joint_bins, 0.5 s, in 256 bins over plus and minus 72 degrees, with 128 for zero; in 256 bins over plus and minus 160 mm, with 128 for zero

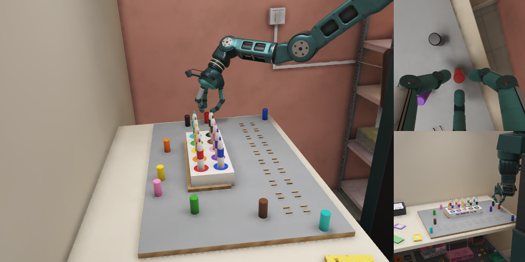R joints 52 43 52 41 -74 98, 503 -417 79, 15 -15 -98, -92 -38 -8, 33, tips 0 -24 152, 22 12 153, -21 12 152. Torso joints 701. Camera 947 638 498, -32 -85 -41, -93 38 -6

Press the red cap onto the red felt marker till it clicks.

128 130 116 130 135 121 57 128 128 128 128 128 128 128 128 128 128
